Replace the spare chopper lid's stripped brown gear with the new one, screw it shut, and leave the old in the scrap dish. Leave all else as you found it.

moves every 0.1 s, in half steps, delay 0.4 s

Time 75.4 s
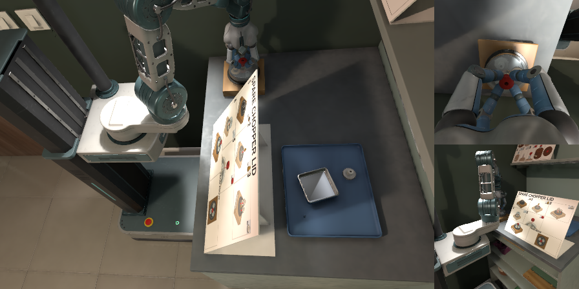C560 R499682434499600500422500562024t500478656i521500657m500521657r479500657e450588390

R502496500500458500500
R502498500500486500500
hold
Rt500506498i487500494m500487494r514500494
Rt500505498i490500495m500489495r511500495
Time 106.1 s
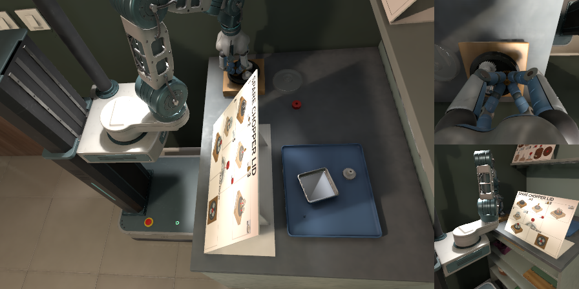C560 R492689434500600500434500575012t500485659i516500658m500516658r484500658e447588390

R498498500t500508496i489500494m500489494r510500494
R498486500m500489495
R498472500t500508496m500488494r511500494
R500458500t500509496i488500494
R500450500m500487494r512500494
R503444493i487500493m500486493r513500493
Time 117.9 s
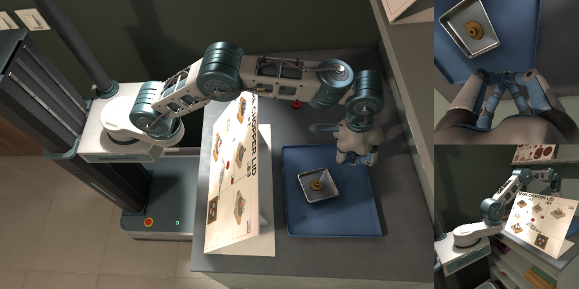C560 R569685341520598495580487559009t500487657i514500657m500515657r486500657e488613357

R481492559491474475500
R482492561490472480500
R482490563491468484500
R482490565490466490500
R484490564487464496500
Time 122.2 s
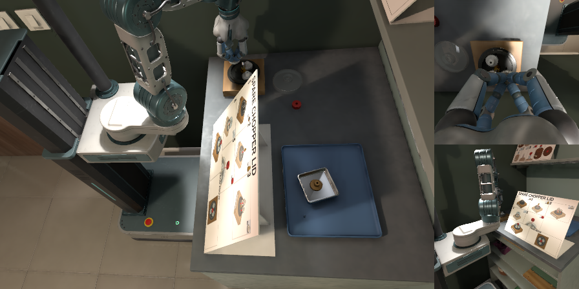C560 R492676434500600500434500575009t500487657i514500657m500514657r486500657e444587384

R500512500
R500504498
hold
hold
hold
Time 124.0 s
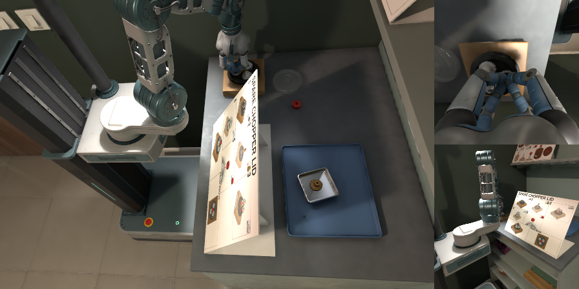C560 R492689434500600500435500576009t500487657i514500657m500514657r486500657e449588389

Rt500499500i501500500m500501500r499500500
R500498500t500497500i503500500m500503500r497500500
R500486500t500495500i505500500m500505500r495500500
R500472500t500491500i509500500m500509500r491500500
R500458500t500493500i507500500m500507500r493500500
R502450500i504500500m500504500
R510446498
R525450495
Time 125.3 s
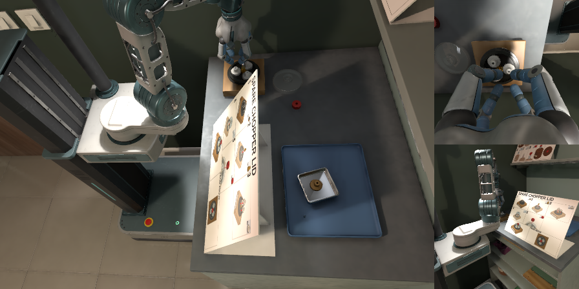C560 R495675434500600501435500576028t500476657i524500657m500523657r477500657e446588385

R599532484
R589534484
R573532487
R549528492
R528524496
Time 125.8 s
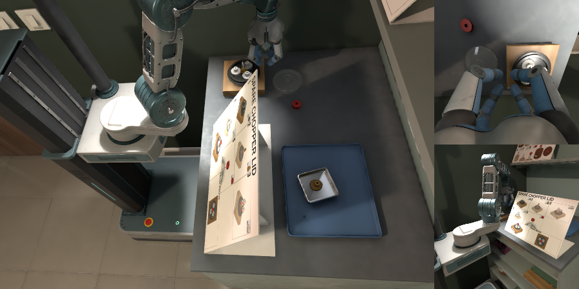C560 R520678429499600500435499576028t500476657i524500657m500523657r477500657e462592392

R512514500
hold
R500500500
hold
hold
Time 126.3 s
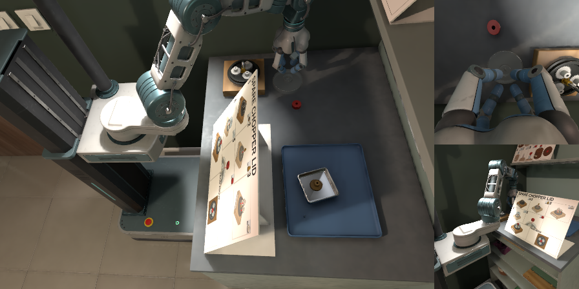C560 R537686426499600500435499576028t500476657i524500657m500523657r477500657e475600396

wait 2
R500518498t500491500i509500500m500509500r491500500
R500536498
R500542500
R500540502
R500536500
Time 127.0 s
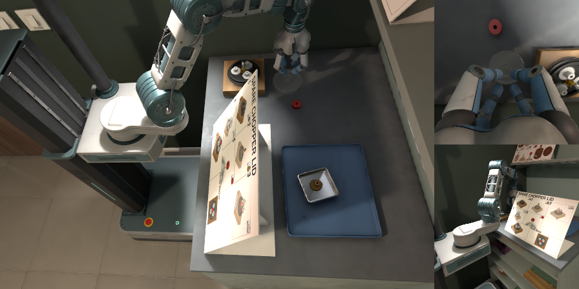C560 R537686426500600500435500576028t500476657i524500657m500523657r477500657e475600396

R500528500
R500514500
hold
hold
hold
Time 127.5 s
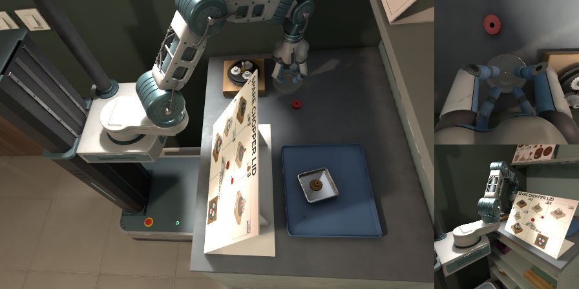C560 R537696426500600500435500576046t500467657i532500657m500532657r468500657e478603397

hold
Rt500505500i496500500m500496500r504500500
hold
Ri496500500m500496500
Rt500505500i496500500m500496500r504500500
Rt500505500i496500500m500496500r504500500
Rt500505500i496500500m500496500
Rt500505500i496500500m500496500r504500500
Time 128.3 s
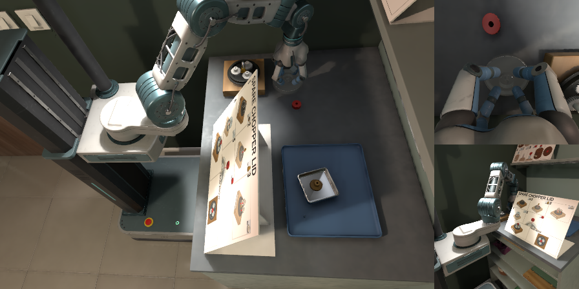C560 R537698426500600500435500576040t500471657i530500657m500530657r470500657e478603397

Rt500499500i498500500m500501500r504500500
Rt500502499m500498499r501500500
Rt500505498i493500497m500492497r505500498
Rt500510496i488500495m500486495r511500495
Rt500511495i484500493m500483493r514500493
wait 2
R500486500
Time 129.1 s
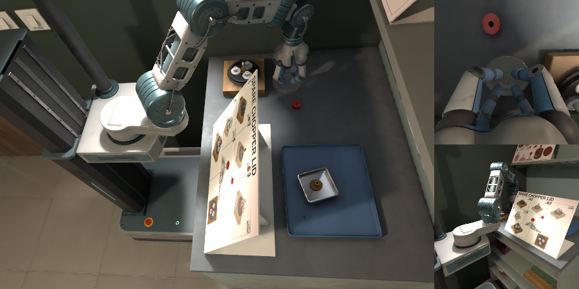C560 R537698426500600500435500576031t500476658i525500658m500526657r475500657e478603397

R500470500
R496452501
R488438502
R471426506
R451420508498498500500
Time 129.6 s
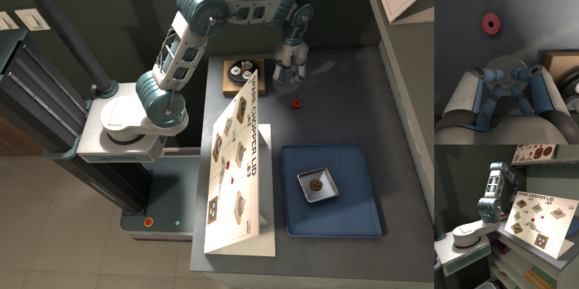C560 R537698426500600500435500576029t500478657i524500657m500525657r476500657e478603397

R429428512
R413440515
R404454517500498502500
R400466518
R407482517
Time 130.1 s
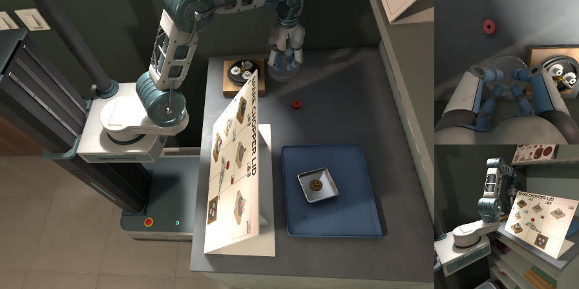C560 R531680427500600500435500576029t500478657i524500657m500525657r476500657e469596395

R420496516e460492475
R447512511498498502500
R472520504
R490516502
hold
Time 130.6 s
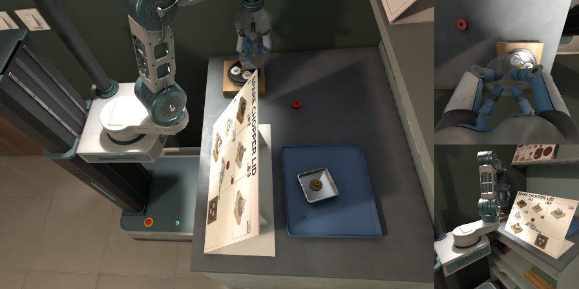C560 R507669432501600500434500575029t500478657i524500657m500525657r476500656e451588388

hold
R500500500
hold
hold
hold
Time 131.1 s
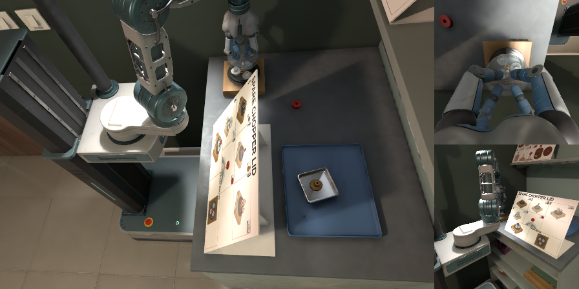C560 R499672434500600500433500574029t500478657i524500657m500525657r476500656e448588386

R500514500
R500528500
R500532500
R498528500
R498524500
R500522500
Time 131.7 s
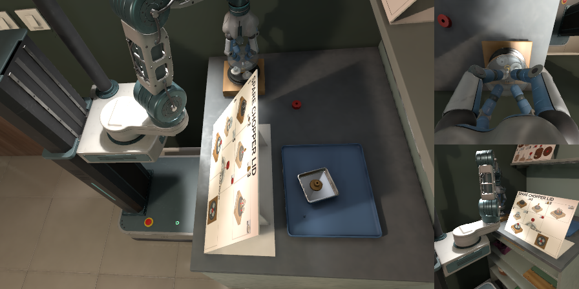C560 R499674434500600500433500574029t500478657i524500657m500525657r476500656e448588386

R500514500
hold
R498502500
hold
R500502498
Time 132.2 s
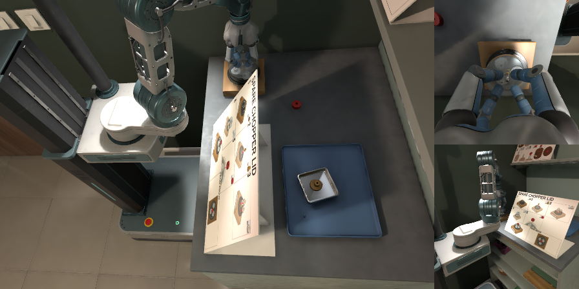C560 R499680434500600500433500574029t500478657i524500657m500525657r476500656e450589388

R502500498
R502500500
R502500502
R500502502t500509497i485501493r512501495
R500504500i485501493r512501495
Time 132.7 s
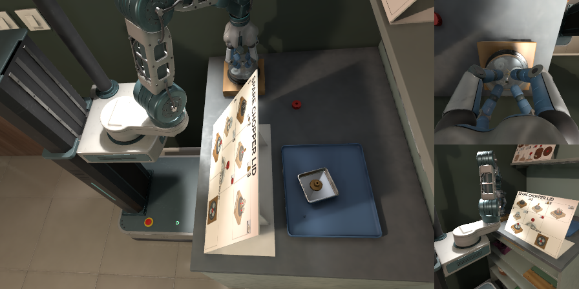C560 R499682434500600500433500574029t500478657i524500657m500525657r476500656e450589388

Ri485501492m501483492r512501494
Rt500509496i485501493m501484492r513501494
hold
hold
R500504500
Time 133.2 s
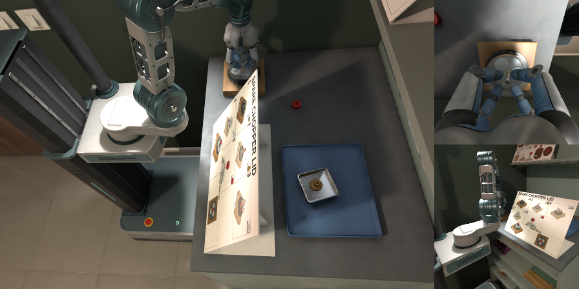C560 R499682434500600500433500574029t500477657i524500657m500525657r476500657e451589388

R500510500
R500512500
R500510500
R500506500
hold
hold
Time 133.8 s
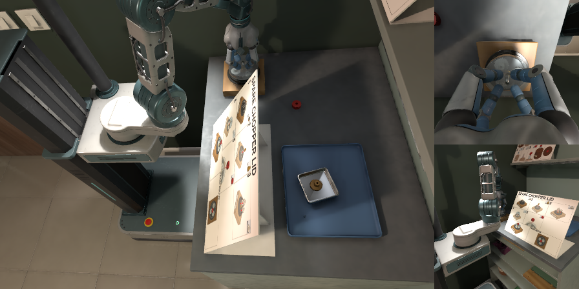C560 R499683434500600500433500574029t500477657i524500657m500525657r476500657e451589389

Rt500505498i492501497m500492497r506501497
R500500500t500499500i501500500m500499500r501500500
Rt500498500i502500500m500502500r498500500
R500498500t500496500i504500500m500504500r496500500
R500488500t500492500i506500500m500507500r493500500
R500472500i506500500m500507500r493500500
R502458498i504500500m500503500r496500500
R509452492t500499500
R533462473
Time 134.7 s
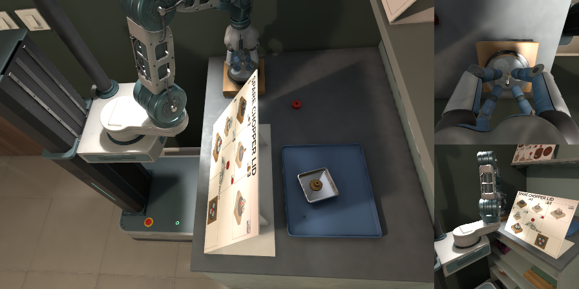C560 R499684434500600500433500574032t500475658i526500657m500527657r475500657e451589389

R560480453m500499500r500500501
R578498440
R581510437
R581518435
R583524434
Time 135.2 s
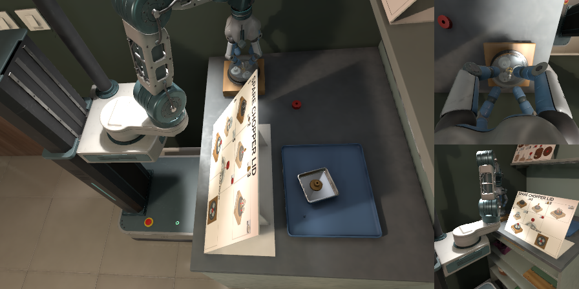C560 R502674431500600500433500574045t500468658i532500657m500532657r468500657e450589386

R581526437
R579528437
R569528445
R558528454
R539524470
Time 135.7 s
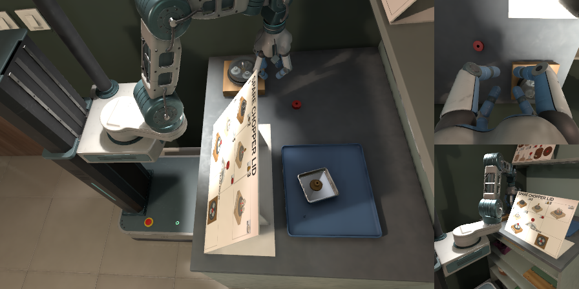C560 R524677414499600500433500574044t500468658i532500657m500532657r468500658e462592384

R523520483
R511512494
hold
hold
hold
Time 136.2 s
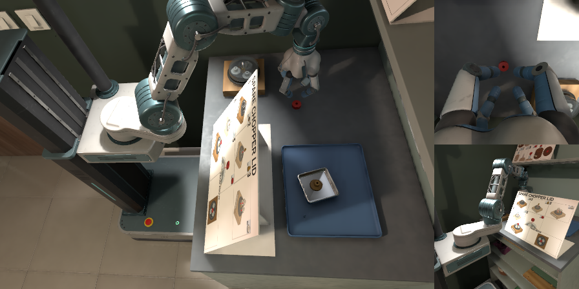C560 R540685401499600500433499574044t500468658i532500657m500532657r468500658e474599382

hold
hold
hold
R498516500
R498532500
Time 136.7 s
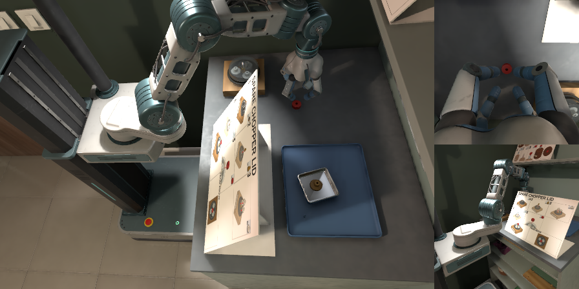C560 R542686400500600500433500574044t500468658i532500657m500532657r468500658e475600382

R498548500
R500554500
R500548500
R500536500
R498528500
R500522500
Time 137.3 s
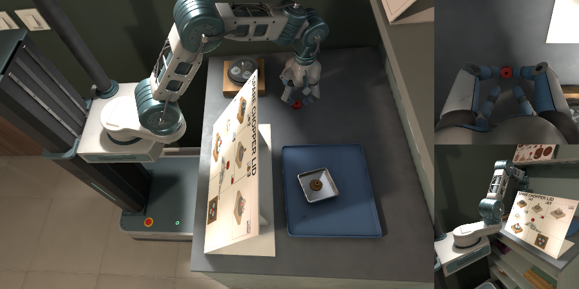C560 R542694400500600500433500574044t500468658i532500657m500532657r468500658e477601382

R500512500
hold
hold
hold
hold
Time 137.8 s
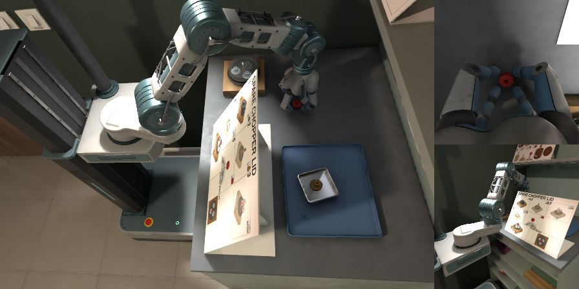C560 R542703400500600500433500574044t500468658i532500657m500532657r468500658e480604383

Rt500505500i495500500m500495500r506500500
hold
Rt500505500r506500500
Rt500505500i495500500m500495500r506500500
Rt500505500i495500500m500495500r506500500
Rt500505500r506500500
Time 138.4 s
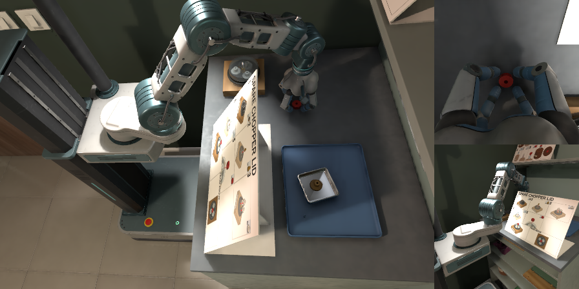C560 R541703400500600500433500574040t500471658i530500657m500530657r470500658e480604383

Rt500505500i495500500m500495500r506500500
Rt500501500i499500500m500495500r501500499
Rt500503498i496500498m500496498r506500497
Rt500507496i490500495m500491495r511500494
Rt500509495i486500493m500487493r515500493
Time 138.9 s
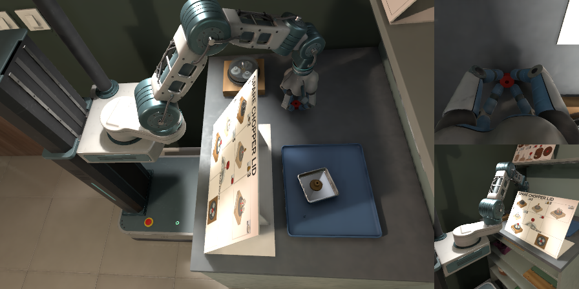C560 R541703400500600500433500574027t500478658i524500658m500524657r478500658e480604383

Rt500507497i490500495m500490495r512500495
R500494500i490500496r511500495
R500480500
R496464503500496500500
R491452506500490500500
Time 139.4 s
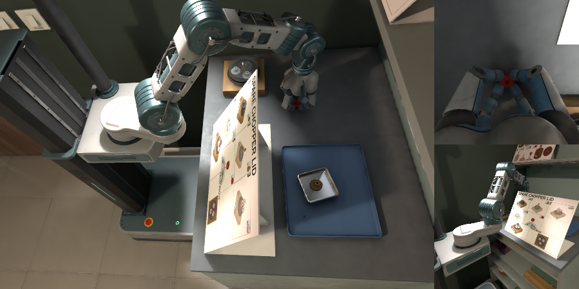C560 R541703400500600500433500574024t500479657i522500657m500522657r480500657e480604383

R479444516500480500500
R463444530500472500500
R452448536500466500500
R449458539500464502500
R451466538500464502500t500507497i488500495m500489495r513500494
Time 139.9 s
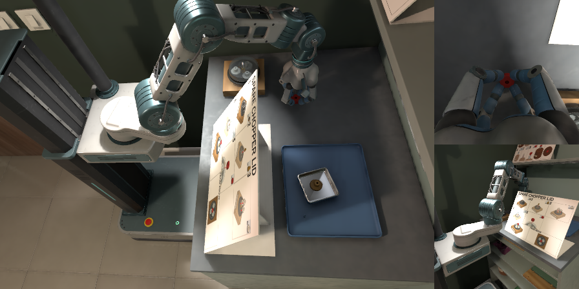C560 R540694401500600500429500571024t500479657i522500657m500522657r480500657e477601383

R453472538500464502500t500508496i487500494m500487494r514500493
R451474538500464500500t500507497i489500495m500489495r512500494
R451478538500464500500t500506498i490500496m500490496r511500496
R451478538500464502500
R449480541500464502500
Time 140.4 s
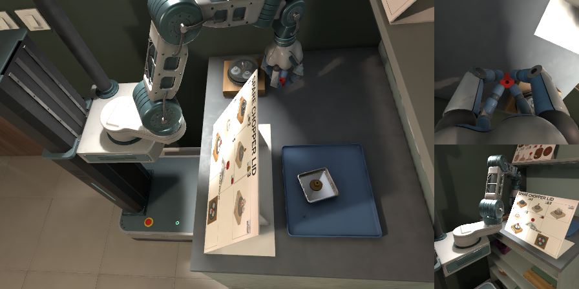C560 R528682411500600500410500544024t500479657i522500657m500522657r480500657e466594383

R447480543500464502500r511500495
R444480544500464500500
R442486544500466500500
R442494546500470502500
R453504538500478502500
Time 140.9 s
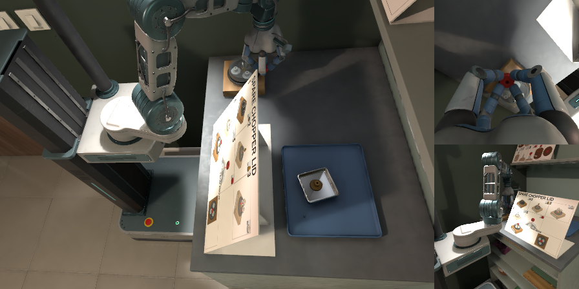C560 R514676422500600500401500512024t500479657i522500657m500522657r480500658e456591384

R470514522500486502500
R486514511500492500500
hold
R500502502
hold
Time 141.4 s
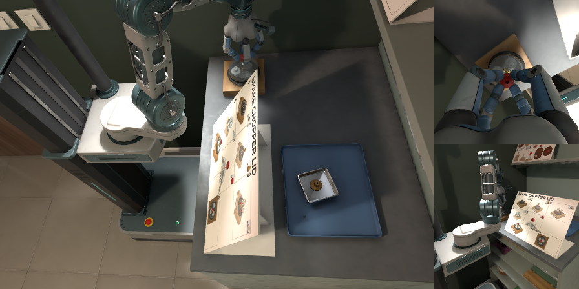C560 R500675433500600500401500485024t500479657i522500657m500522657r480500658e450589385

hold
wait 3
R500508498
R500516500
R500514500
R498508500
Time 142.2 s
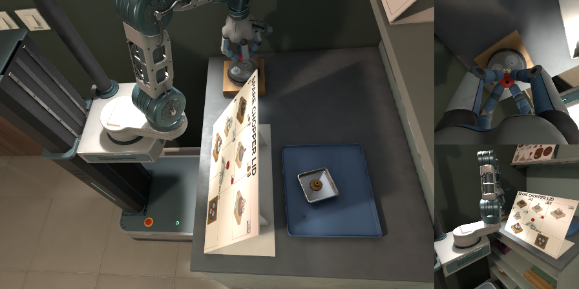C560 R499676434500600500402500482024t500479657i522500657m500522657r480500658e450589385

hold
R500500498
R502500500
R502502500
R500506500
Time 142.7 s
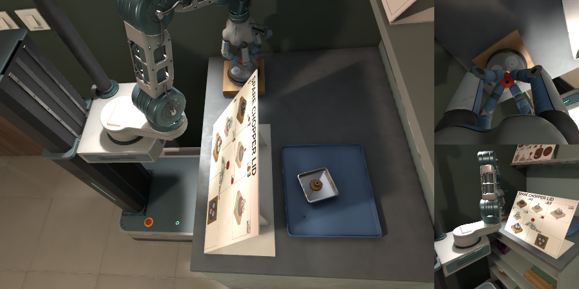C560 R499679434500600500402500482024t500479657i522500657m500522657r480500658e450589386

R500510500
hold
hold
R500500498t500507497i489500495m501489495r513500494
hold
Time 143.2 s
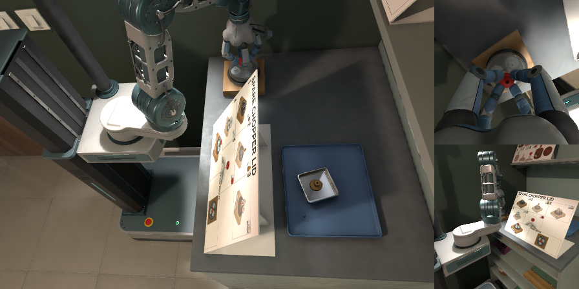C560 R499680434500600500402500482024t500479657i522500657m500522657r480500658e451589386

Ri488500494m501488494r514500493
R500502498500506500500t500509496i486500494m501487494r515500493
R500502498500514500500i486500493m501486493r516500492
R500502498500532500500
R500502498500552502500
R500502498500578502500
R500502500498598500500
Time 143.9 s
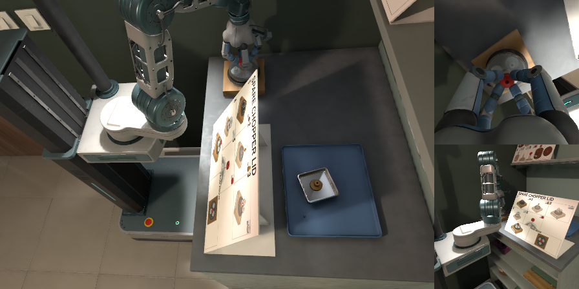C560 R499680434500600500401500486023t500479657i522500657m500521657r480500658e451589386

R500502500498608500500
R500502498500608500500
R498502498500608500500
R498502500500608502500
R498502500500608502500
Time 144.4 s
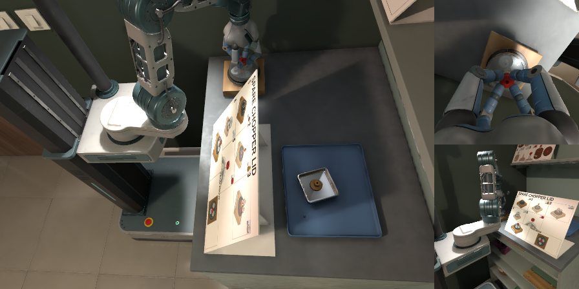C560 R499680434500600500413500550023t500479657i522500657m500521657r480500658e450589387

R498502500500608500500e501500504
R498502500500608500500
R498502500500608502500
R498502502500608502500
R498502502500608500500
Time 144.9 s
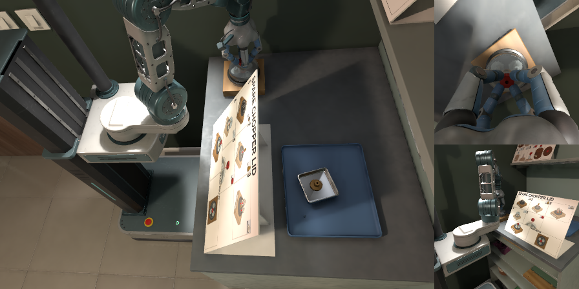C560 R499680434500600500498500600023t500479657i522500657m500521657r480500658e449588389

R498502502500608500500
R498502502500608500500
R500502502500608500500
R500502502502608500500
R500502502502608500500
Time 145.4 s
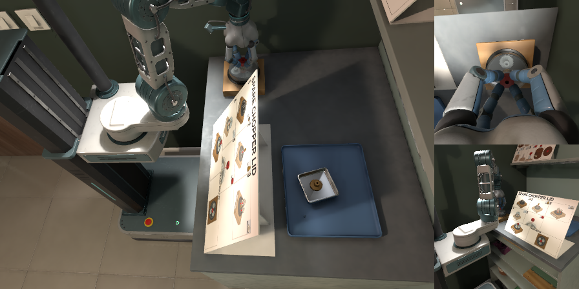C560 R499681434500600500584500554023t500479657i522500657m500521657r480500658e448588390

R500502502500608500500
R500502502500608500500
R500502502500608500500
R500502502500608500500
R500502502500608500500
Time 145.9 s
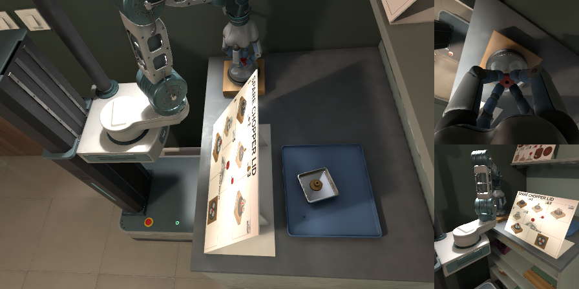C560 R499681434500600500590500457023t500479657i522500657m500521657r480500658e446587393

R502502502500608498500
R502502502500606498500e492500512
R502500500500594500500
R502500500500576500500
R500500500500544498500
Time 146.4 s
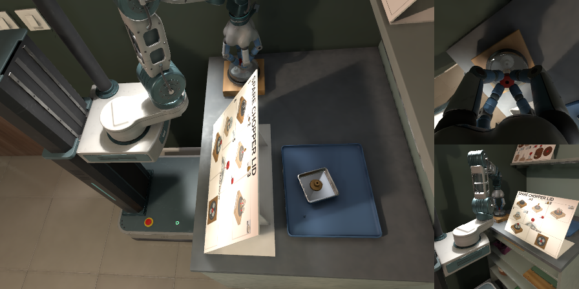C560 R498681434499600500520500402023t500479657i522500657m500521657r480500658e443587398

hold
Rt500507497i489499495m501489495r514499493
Rt500506497i491499496m501491496r511499494
Rt500504498i493499497m500493497r509499496
R502500500500498500500t500502499i497500499m500498499r503500499
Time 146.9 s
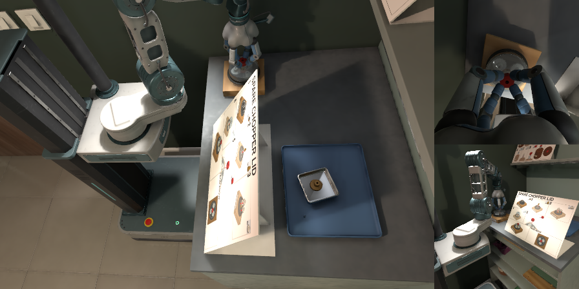C560 R499681434500600500448500415023t500479657i522500657m500521657r480500658e441587401

R502500500500494500500t500499500i501500500m500501500r499500500
R502500500500488500500t500497500i503500500m500503500r497500500
R500502500500476500500t500495500i505500500m500505500r495500500
R500502500500444500500t500492500i508500500m500508500r491500499
R500500500500412500500i505500500m500505500
R500500498500396500500t500496500r495500499
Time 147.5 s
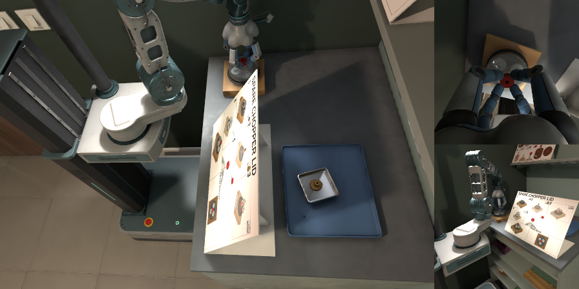C560 R499681434500600500449500414025t500478657i523500657m500523657r479500658e441587401

R500500498500394500500r499500500
R500500500500394500500
R500500500500394500500
R500500500500394500500
R500502500500396500500
